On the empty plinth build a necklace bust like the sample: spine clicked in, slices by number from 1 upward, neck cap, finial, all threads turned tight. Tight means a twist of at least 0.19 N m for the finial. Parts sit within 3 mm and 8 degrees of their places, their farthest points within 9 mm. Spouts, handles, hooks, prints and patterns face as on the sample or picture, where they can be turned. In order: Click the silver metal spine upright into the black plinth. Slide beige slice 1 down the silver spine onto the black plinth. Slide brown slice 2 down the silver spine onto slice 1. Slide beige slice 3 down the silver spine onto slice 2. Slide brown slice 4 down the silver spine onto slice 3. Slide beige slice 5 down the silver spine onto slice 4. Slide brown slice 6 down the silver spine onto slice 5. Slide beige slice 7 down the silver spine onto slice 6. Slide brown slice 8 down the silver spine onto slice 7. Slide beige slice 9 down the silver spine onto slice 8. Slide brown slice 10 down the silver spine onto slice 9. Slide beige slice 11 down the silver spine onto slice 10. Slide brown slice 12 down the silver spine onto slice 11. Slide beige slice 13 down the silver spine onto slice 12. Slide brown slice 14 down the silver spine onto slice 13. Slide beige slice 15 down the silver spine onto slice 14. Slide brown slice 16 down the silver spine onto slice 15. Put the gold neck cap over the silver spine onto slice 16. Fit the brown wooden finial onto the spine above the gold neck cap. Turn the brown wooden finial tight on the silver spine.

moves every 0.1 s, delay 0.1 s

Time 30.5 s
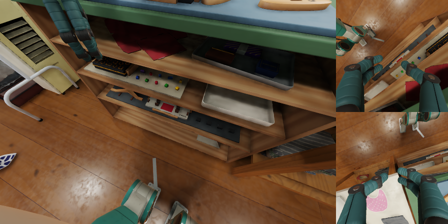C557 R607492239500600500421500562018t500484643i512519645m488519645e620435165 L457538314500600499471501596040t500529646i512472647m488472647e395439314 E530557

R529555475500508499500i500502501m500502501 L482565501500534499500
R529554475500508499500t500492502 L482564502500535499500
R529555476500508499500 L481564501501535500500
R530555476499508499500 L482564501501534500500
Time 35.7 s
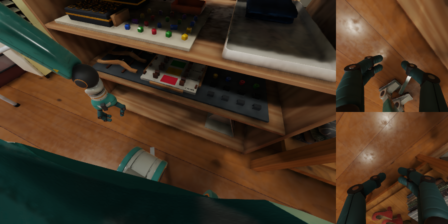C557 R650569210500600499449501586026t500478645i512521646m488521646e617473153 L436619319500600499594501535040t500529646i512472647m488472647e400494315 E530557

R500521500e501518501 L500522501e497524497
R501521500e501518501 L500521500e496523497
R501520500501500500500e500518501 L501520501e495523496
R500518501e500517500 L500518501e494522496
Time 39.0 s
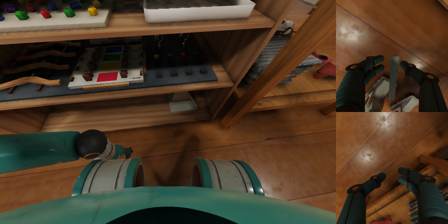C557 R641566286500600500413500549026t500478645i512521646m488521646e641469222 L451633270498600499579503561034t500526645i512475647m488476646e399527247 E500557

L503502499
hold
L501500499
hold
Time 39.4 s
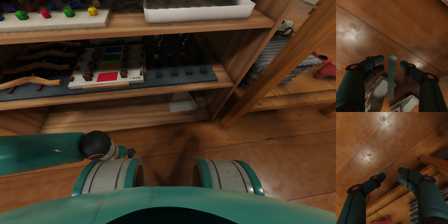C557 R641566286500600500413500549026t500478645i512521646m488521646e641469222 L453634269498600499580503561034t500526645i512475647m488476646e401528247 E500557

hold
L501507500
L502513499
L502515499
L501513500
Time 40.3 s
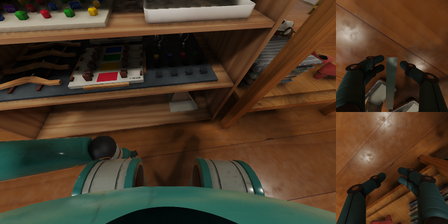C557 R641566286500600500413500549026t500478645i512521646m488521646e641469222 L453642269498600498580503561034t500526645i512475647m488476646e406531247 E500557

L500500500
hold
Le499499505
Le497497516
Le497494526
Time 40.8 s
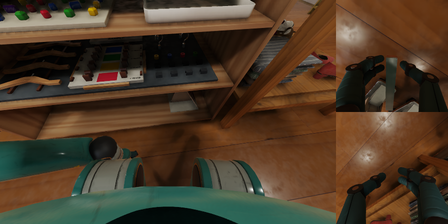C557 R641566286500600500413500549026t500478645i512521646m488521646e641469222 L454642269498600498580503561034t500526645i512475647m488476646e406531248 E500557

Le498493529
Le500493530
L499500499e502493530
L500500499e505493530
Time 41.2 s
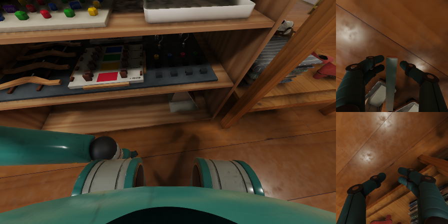C557 R641566286500600500413500549026t500478645i512521646m488521646e641469222 L454642269498600499580502561034t500526645i512475647m488476646e406528260 E500557

L499500499e507493529
L499500500499500500500e509493528
Le511492527
L500500500e514493527
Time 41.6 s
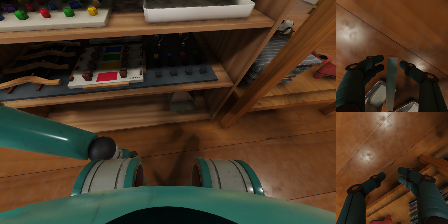C557 R641566286500600500413500549026t500478645i512521646m488521646e641469222 L453642269498600499580502561034t500526645i512475647m488476646e408525272 E500557

Le515493526
Le517493524
L500500499e519493523
L499500500e520493522
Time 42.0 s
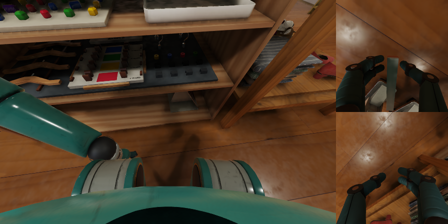C557 R641566286500600500413500549026t500478645i512521646m488521646e641469222 L454642269498600499580502561034t500526645i512475647m488476646e414522283 E500557

Le522494520
L500500500e523494518
L499500500500500501500e524494516
Le526494515
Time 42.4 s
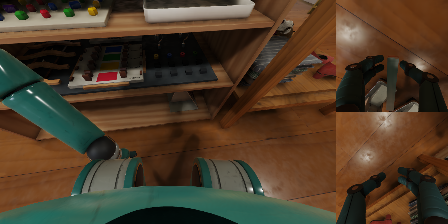C557 R641566286500600500413500549026t500478645i512521646m488521646e641469222 L454642269499600499580502561034t500526645i512475647m488476646e423519291 E500557

Le527494513
Le521496509
hold
L501500498
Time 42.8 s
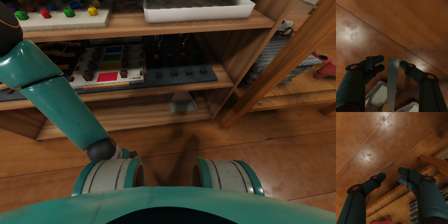C557 R641566286500600500413500549026t500478645i512521646m488521646e641469222 L454642269498600499580502560034t500526645i512475647m488476646e433517297 E500557

hold
hold
Lt500498500i500502500m500501501
Lt500495500i500505500m500504501
Lm500504500
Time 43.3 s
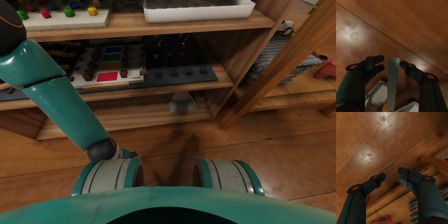C557 R641566286500600500413500549026t500478645i512521646m488521646e641469222 L454642268498600499580503561033t500526645i512475647m488476646e434517297 E500557

Lt500495500i500505500m500506500
Lt500501500i500505500m500506500
Li500505500m500505500
Li500505500m500506500
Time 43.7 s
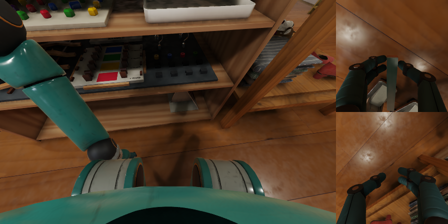C557 R641566286500600500413500549026t500478645i512521646m488521646e641469222 L454642268498600499580503561023t500521645i512481647m488481647e434517297 E500557

Li500505500m500506500
Li500505500m500503500
Li500502500m500500499
Lt500489496i500507497m500508496
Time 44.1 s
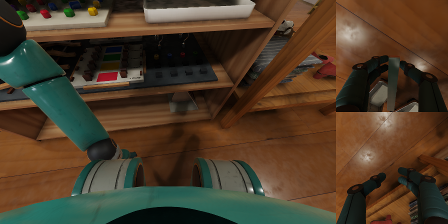C557 R641566286500600500413500549026t500478645i512521646m488521646e641469222 L454642268498600498580503561021t500524646i512486647m488486647e434517297 E500557

Lt500476490i500516492m500518492
Lt500466483i500524488m500526488
Lt500468484m500525488
hold
Li500524488
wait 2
L496497500500499500500e491498500
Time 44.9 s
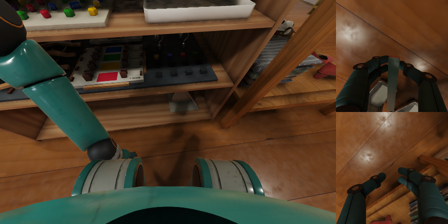C557 R641566286500600500413500549026t500478645i512521646m488521646e641469222 L454642268498600499580503561017t500521645i512487646m488487646e434517297 E500557

L492493500500498500500e484496501
L489491500500498500500e481495502
L490491500500498500500e482495502
L494493500e487496501
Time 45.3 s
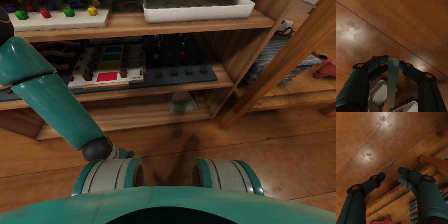C557 R641566286500600500413500549026t500478645i512521646m488521646e641469222 L451640269498600499578503562017t500521645i512487646m488487646e428516297 E500557

L498497500
hold
hold
hold
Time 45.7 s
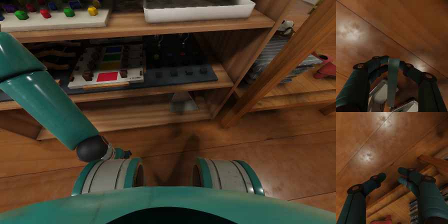C557 R641566286500600500413500549026t500478645i512521646m488521646e641469222 L449638269498600499578503563017t500521644i512487646m488487646e425515297 E500557

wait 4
L487496499498495498500e477496496
L473492498496490496500e452491488
L461489497495487495500e433487477
L456486498496486494500e432482471
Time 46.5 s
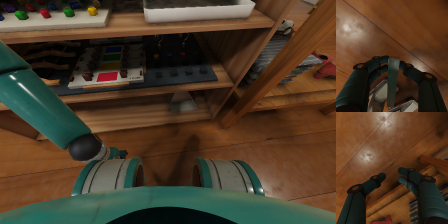C557 R641566286500600500413500549026t500478645i512521646m488521646e641469222 L444636268500600496573503568017t500521644i512487646m488487646e415513295 E500557

L451485498496485493500e437478470
L452485498496484493500e447476469
L452484497496484492500e454474470
L454480498496483491500e462470477
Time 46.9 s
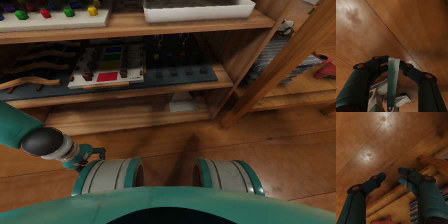C557 R641566286500600500413500549026t500478645i512521646m488521646e641469222 L424630267510599491556502583017t500521644i512487646m488487646e389504282 E500557

L459471500495482487500
L466462504494482484500
L477452509494482480500e492458520
L491445511494483478500e494461516
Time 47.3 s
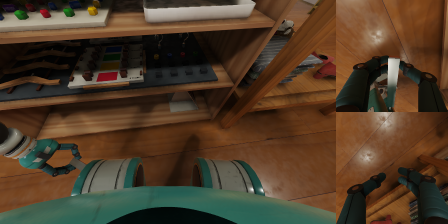C557 R641566286500600500413500549026t500478645i512521646m488521646e641469222 L407618267530595489534500594017t500521644i512487646m488487646e376489278 E500557

L502442512495486476500e492464506
L508441511495487475500e490469498
L510441511496487475500
L511441511498488475500e487476483
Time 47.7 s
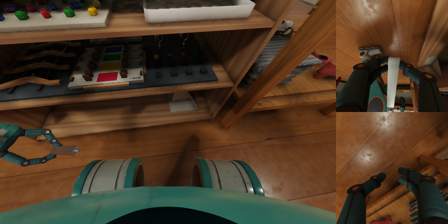C557 R641566287500600500413500549026t500478645i512521646m488521646e641469222 L406593272562578494511499599017t500521644i512487646m488487646e373473281 E500557

L511441511499488474500e486479476
L510441511500488475500e487482475
L510441511502487475500e491484481
L511442511503487475500e493487483
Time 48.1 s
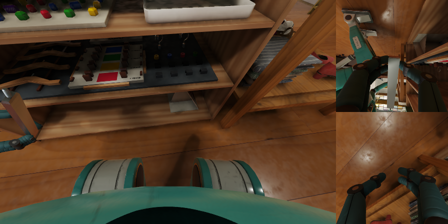C557 R641566287500600500413500549026t500478645i512521646m488521646e641469222 L411568277585552506492500600017t500521644i512487646m488487646e367463272 E500557

L510447511504488477500e494491484
L509453509504490480500e496491488
L507462508504492484500
L505472506503494488500
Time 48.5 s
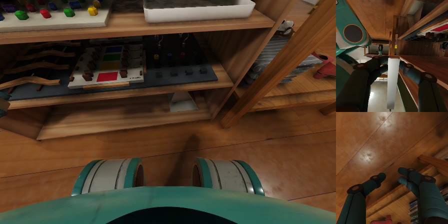C557 R641566286500600500413500549026t500478645i512521646m488521646e641469222 L416544282595521524475500597017t500521644i512487646m488487646e364457266 E500557

L504481503502496492500
L503487502502497494500
L502490502502497495500
L502490502502497495500
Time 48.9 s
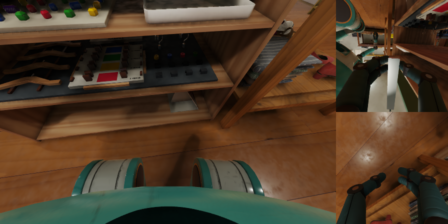C557 R641566287500600500413500549026t500478645i512521646m488521646e641470222 L417534284595507531468500595017t500521644i512487646m488487646e364455264 E500557

L502490502502498496500
L502491502501498496500
L501494502
hold
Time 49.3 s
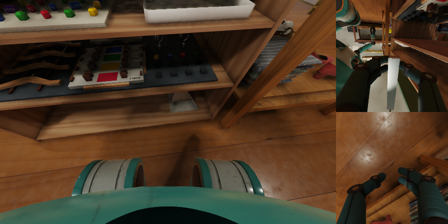C557 R641566287500600500413500549026t500478645i512521646m488521646e641469222 L418530285594500535465500594017t500521644i512487646m488487646e364455264 E500557

hold
hold
R500499500 L500499500
R500495500e500497498 L500496500501500500500e500495497
R500491501501500500500e500493498 L500491500e499491495
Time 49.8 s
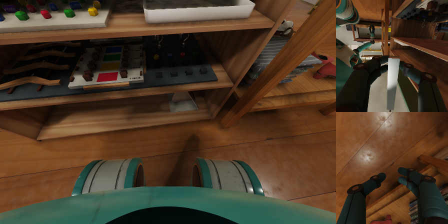C557 R641566286500600500413500549026t500478645i512521646m488521646e641469222 L418529285594500535465500594017t500521644i512487646m488487646e364455263 E500557

R500487501e500488498 L500486499e499486493
R500482500e500484499 L501482499e499482492
R500479500e500481499 L500479500e499479491
R500476500e501478499 L500476500e499476491
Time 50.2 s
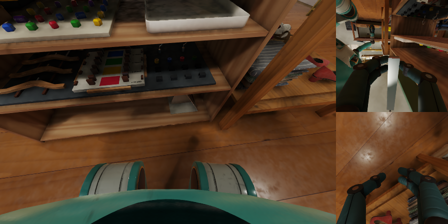C557 R641566287500600501413499549026t500478645i512521646m488521646e641471221 L418529285594499535465500594017t500521644i512487646m488487646e363456261 E500557

R501476500e501479498 L500476500e499476491
R500480500e500482498 L500480500e499480493
R500480500e500482499 L500480500e499481494
R500480500e500481499 L500479501e500480494
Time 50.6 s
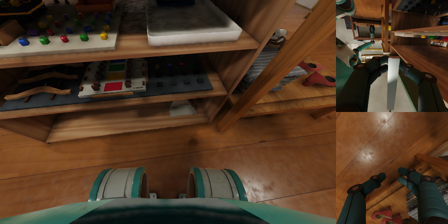C557 R641565287500600501413500549026t500478645i512521646m488521646e641471221 L418528285594500535465500594017t500521644i512487646m488487646e363455257 E500557

R500478501e500479499 L500478500e499478493
R500478501e500479499 L500478500e499479494
R500478500e500479499 L500478500e500478494
R500478500e500480498 L500478500e500479494
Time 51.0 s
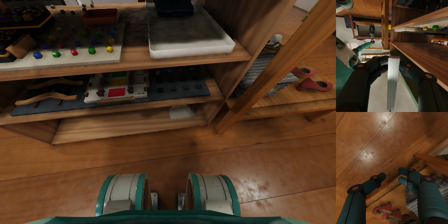C557 R641565288500600501413500549026t500478645i512521646m488521646e641472221 L418528286594500535465500594017t500521644i512487646m488487646e363456255 E500557

R500477500e500480498 L500477500e499478494
R500477500e500479498 L500477500e500478494
R500477500e500479499 L500477501e500478495
R500477500e500479499 L500477500e500478495
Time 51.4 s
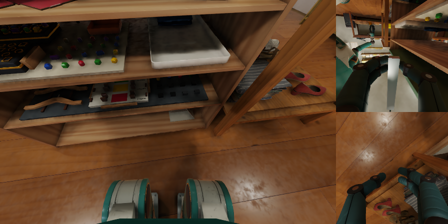C557 R641564287500600501413500549026t500478645i512521646m488521646e641473219 L418528285594500535465500594017t500521644i512487646m488487646e363456252 E500557

R500478501e500479499 L500477500e500478495
R500478501e500479499 L500477500e499478494
R500476501e500478498 L500476500e499478494
R500477500500500500500e500479498 L500477500501500500500e500478494
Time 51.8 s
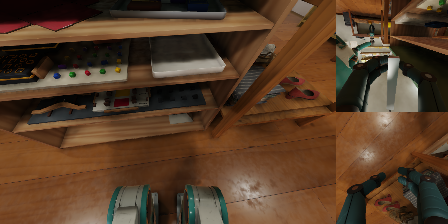C557 R641564287500600501413500549026t500478645i512521646m488521646e641474218 L418527284593500536464500593017t500521644i512487646m488487646e363456248 E500557

R500477500e500479498 L500476500e500478494
R500477500e500479498 L500477500e499479494
R500477500e500479498 L501477501e500479494
R500479500e500481498 L500479500e500481494
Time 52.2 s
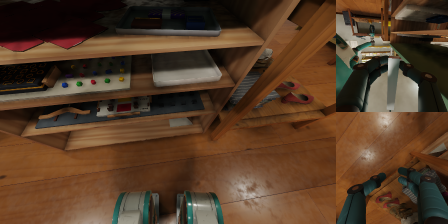C557 R641564286500600501413499549026t500478645i512521646m488521646e641475217 L418527283593499536464499593017t500521644i512487646m488487646e362456245 E500557

R500481500e500483498 L500480500e500482493
R500484500e499485499 L500484500e500485494
R500483500e499485498 L500482500e500484493
R500483500e499485498 L500482500e500484492
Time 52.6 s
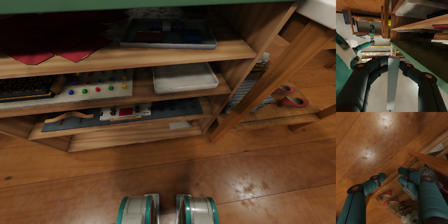C557 R641565284500600501413500549026t500478645i512521646m488521646e641477215 L418528282593499536464499593017t500521644i512487646m488487646e362458241 E500557

R500487498e498488498 L500487499e500488492
R500491498e498491499 L500491499499501500500e500493493
L500496499e500497495
R500501498499500500500 L500501499499500500500
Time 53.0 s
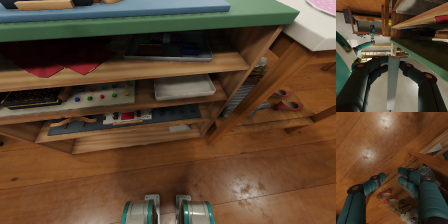C557 R641570282500600501413500549026t500478645i512521646m488521646e641481213 L418533281594500535465500594017t500521644i512487646m488487646e362462236 E500557

L500500500
hold
hold
hold
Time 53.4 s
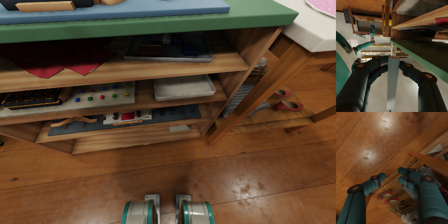C557 R641570282500600500413500549026t500478645i512521646m488521646e640481213 L418533280594500535465500594017t500521644i512487646m488487646e362463236 E500557

E500493
E500473
E500441
E500407
E500380
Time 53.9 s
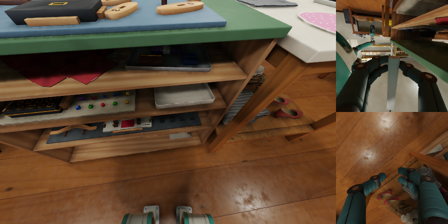C552 R641572281500600500413500549026t500478645i512521646m488521646e640483212 L418535279594500535465500594017t500521644i512487646m488487646e362464235 E500552

E500368
E500370
E500387
E500417
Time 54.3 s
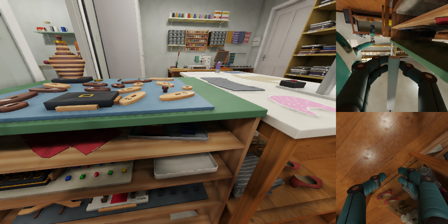C522 R641583277500600500413500549026t500478645i512521646m488521646e640494209 L418546276594500535465500594017t500521644i512487646m488487646e362476231 E500522

hold
hold
hold
hold
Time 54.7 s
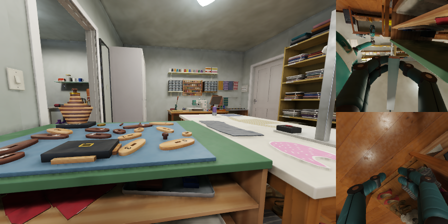C505 R642589278500600500413500549026t500478645i512521646m488521646e640500209 L418552277594500535465500594017t500521644i512487646m488487646e362482232 E500505

hold
hold
Lt500470485i500525487
R495496501499502501500 L501494501500499500500
R483486502496506503500 L502482502500497500500
